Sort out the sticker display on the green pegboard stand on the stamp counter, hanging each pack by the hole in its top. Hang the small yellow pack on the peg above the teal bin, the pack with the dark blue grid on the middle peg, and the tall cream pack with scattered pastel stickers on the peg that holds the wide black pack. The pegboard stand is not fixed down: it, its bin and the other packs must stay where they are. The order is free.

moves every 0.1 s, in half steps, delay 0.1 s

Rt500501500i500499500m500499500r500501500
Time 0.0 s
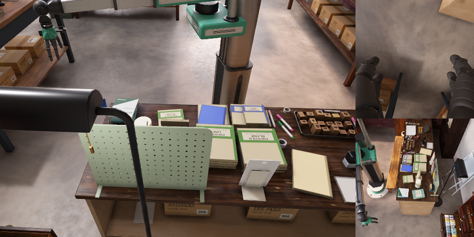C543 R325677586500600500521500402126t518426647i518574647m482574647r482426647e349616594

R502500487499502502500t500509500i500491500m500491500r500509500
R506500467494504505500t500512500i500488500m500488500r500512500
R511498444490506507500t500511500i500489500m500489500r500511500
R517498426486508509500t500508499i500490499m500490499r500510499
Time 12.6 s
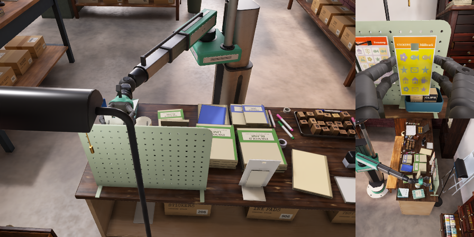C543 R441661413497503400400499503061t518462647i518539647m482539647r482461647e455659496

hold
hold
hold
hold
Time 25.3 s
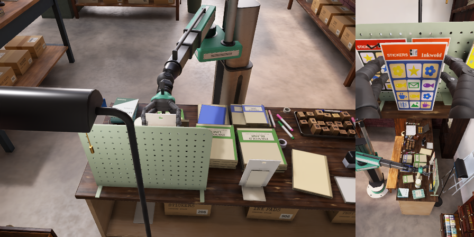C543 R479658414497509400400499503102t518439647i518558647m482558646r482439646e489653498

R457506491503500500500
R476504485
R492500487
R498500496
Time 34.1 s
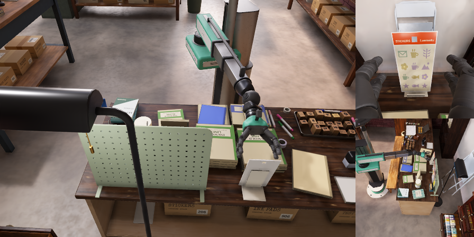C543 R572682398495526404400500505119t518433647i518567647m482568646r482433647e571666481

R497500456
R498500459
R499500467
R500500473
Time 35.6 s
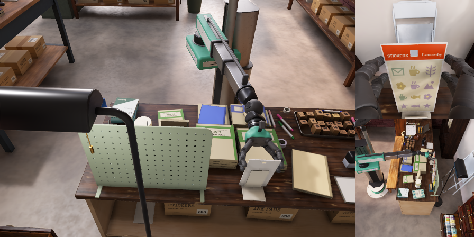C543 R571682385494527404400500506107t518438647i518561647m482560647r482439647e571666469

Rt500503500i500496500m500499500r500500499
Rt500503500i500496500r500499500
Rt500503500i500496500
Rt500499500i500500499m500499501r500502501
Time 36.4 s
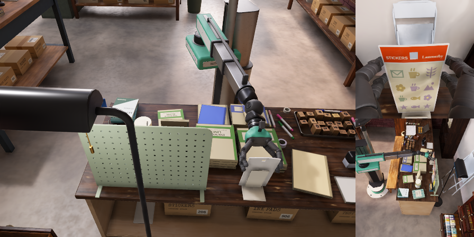C543 R571682385494527404400500506100t518441647i518557646m482558647r482442647e571666469

hold
R500498500
R500490500e500492500
R500476500e500476500
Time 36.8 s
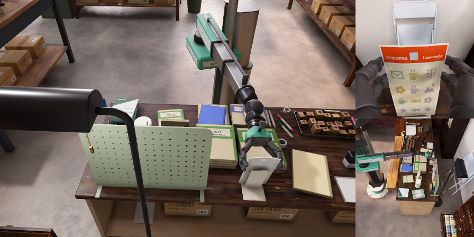C543 R571682385494526404400500506100t518441647i518557647m482557647r482442646e571665469

R500458500e500462500
R500448500e502456501
R500444500e500456503
R500446500e500456503
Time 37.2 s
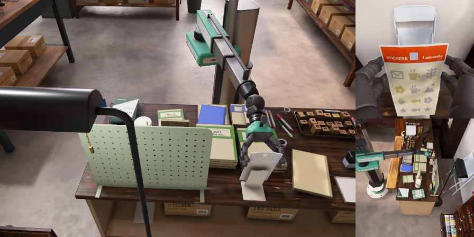C543 R571673385494525403400500506100t518441647i518557647m482557647r482442646e571656469

R500452500e500456500
R500462500e501458498
R500478500e501472498
hold
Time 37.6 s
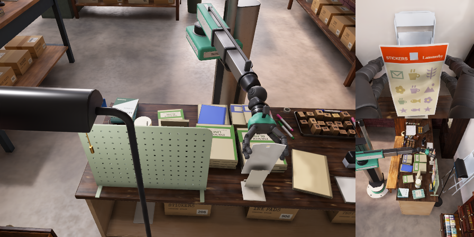C543 R571664385494526404400500506100t518441647i518557647m482557647r482442646e571647469

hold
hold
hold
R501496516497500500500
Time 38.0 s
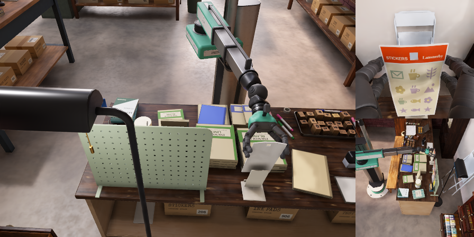C543 R571664385494526404400500506100t518441647i518557647m482557647r482442646e571648469

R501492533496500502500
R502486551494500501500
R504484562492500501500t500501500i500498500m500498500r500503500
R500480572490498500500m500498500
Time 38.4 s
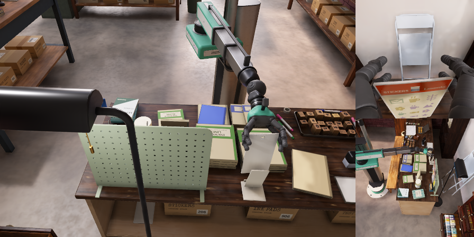C543 R571661396494522403400499506099t518441647i518556647m482556647r482444646e571648480

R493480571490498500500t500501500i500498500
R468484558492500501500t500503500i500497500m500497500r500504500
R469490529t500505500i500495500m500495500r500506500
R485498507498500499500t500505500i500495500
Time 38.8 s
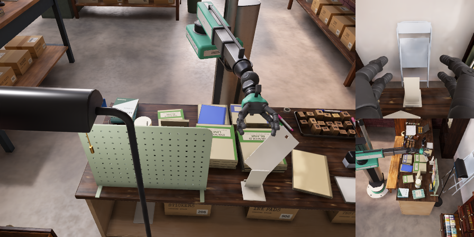C543 R567658408495516401400499505092t518444647i518553646m482553647r482448646e567648493

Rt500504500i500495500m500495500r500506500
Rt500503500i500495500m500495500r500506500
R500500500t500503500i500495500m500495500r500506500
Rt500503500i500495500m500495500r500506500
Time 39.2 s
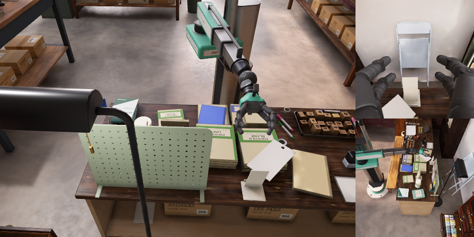C543 R567658407495516401400500505082t518449647i518547646m482547647r482455646e566648493

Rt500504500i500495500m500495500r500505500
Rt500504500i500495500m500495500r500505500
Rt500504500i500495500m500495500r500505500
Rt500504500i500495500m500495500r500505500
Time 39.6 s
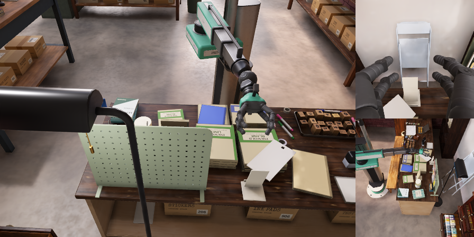C543 R567658408495516401400500505072t518454647i518541646m482542647r482461646e566648493

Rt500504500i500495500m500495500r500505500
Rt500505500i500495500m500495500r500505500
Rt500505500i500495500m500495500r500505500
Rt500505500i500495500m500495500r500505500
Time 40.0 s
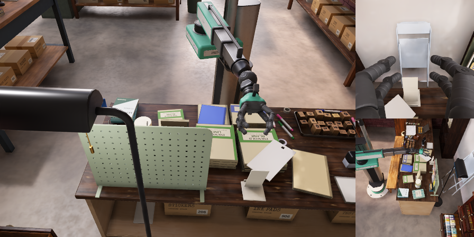C543 R567658408495516401400500505061t518459647i518536646m482536647r482466646e566648493

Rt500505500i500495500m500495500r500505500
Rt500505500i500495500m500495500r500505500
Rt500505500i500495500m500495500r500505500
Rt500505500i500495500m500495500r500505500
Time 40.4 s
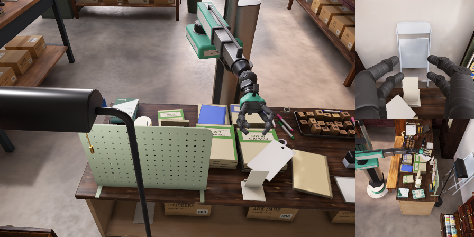C543 R567658408495516401400500505049t518465647i518530647m482531647r482472646e566648493

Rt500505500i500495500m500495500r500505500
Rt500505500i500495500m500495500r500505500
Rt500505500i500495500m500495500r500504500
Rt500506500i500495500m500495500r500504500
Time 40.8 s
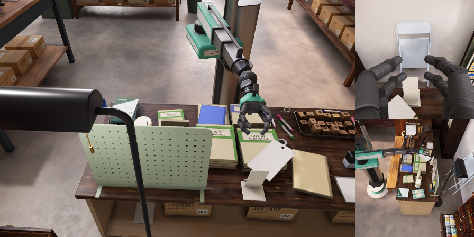C543 R567658408495516401400500505037t518471647i518525647m482525647r482477646e566648493

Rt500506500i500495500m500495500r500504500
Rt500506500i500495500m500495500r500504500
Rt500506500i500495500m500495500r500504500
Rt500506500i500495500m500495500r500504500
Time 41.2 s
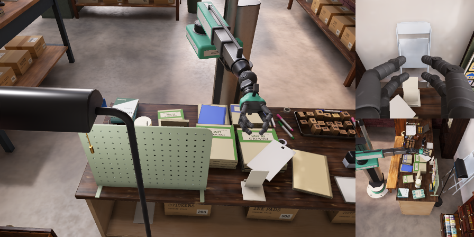C543 R567658408495516401400500505024t518479647i518519647m482519647r482482646e566648493

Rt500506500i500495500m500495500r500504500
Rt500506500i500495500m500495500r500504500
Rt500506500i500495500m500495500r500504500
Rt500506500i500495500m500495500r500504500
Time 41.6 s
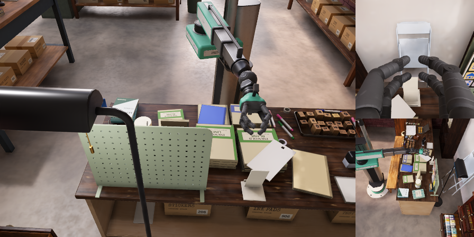C543 R567658408495516401400500505011t518486647i518513647m482514647r482486646e566648493

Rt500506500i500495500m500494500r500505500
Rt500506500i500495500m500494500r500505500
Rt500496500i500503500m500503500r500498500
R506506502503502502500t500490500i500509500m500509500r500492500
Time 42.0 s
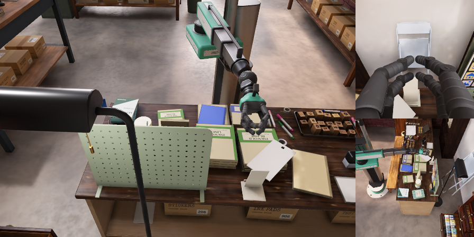C543 R567658408495516401400500505001t518492647i518509647m482508647r482491646e566648493

R512514504507504507500
R523524506513506512500
R531530508517508515500
R540534509520510520500
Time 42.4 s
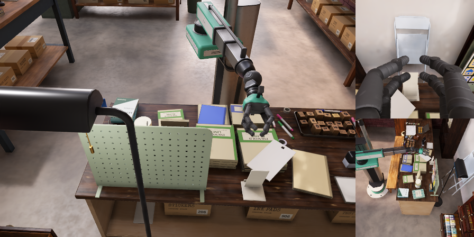C543 R571663409489524404401491509019t518482647i518518647m482517647r482483647e574648493

R545538510524512522500
R546540511525514523500
R548538512525512523500
R548534512525512523500
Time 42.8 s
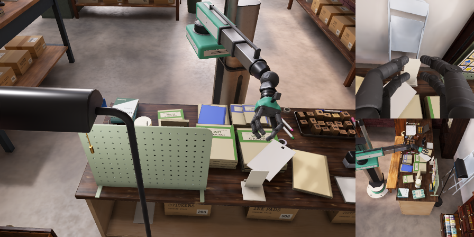C543 R581671412475538411405472515020t518482647i518518647m482518647r482482647e590648490

R548530512525512523500
R549528511525512523500
R548524512525514523500
R545520510524512522500
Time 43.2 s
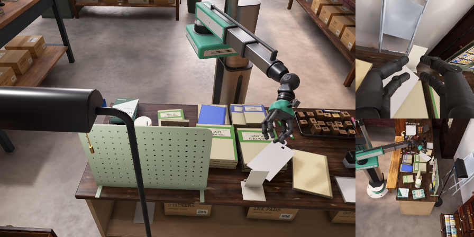C543 R591677415459548423414452516020t518482647i518518647m482518647r482482647e608648486

R528512506517508515500
R510506503
hold
hold
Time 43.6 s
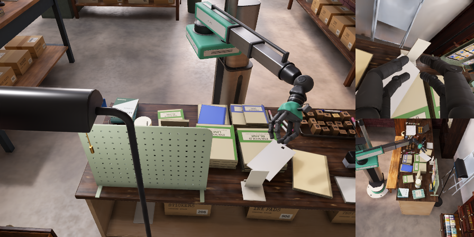C543 R595679416453551428418445516020t518482647i518518647m482518647r482482647e614648483

hold
R503502500502496501500
R506504502505492504500
R509508504510486507500
R513510507511482508500
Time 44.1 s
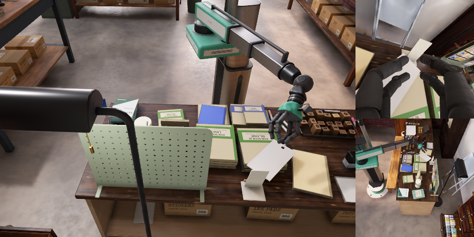C543 R595679416455552427418444511020t518482647i518518647m482518647r482482647e614648484

R514512508513480509500
R517514510515476511500
R517512510515474511500
R517512510513474512500
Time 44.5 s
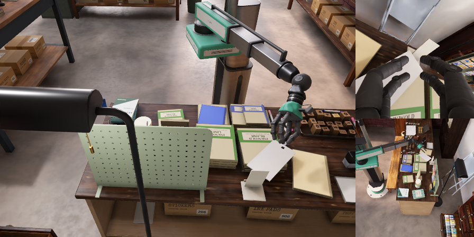C543 R599682418463556426423437491020t518482647i518518647m482518647r482482647e612648487

R519512511513474512500
R519510511511472513500
R519508511511472513500
R521508512511472513500
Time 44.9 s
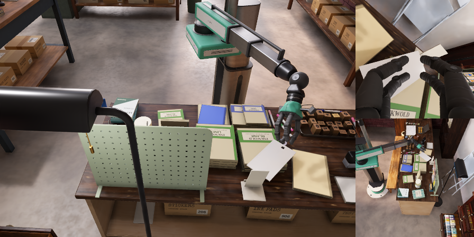C543 R604684420473560425433432470020t518482647i518518647m482518647r482482647e611648490

R521508512509472511500
R519506511508472513500
R518506513506472512500
R521504512506472512500
